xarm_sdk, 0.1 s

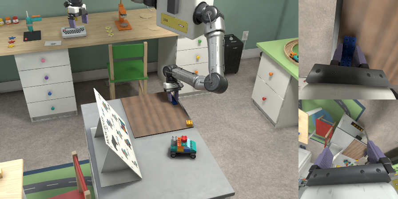R 526 -347 437, 6 10 -99, -97 -22 -8, 94. L 256 168 28, 18 34 -92, 88 -47 0, 31. Base. Camera 1530 1174 1206, -58 -55 -59, -69 72 1
right.set_servo_cartesian([526.2, -347.0, 437.5, -175.4, 4.7, -76.8])
right.set_gripper_position(850)
left.set_servo_cartesian([255.7, 168.5, 27.9, -180.0, -23.0, 61.8])
left.set_gripper_position(280)
base.move(0.0, 0.0, 0.0)

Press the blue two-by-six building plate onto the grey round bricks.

left.set_servo_cartesian([255.8, 168.5, 27.9, -180.0, -23.0, 61.8])
left.set_gripper_position(0)
base.move(-0.1, 0.0, 0.0)
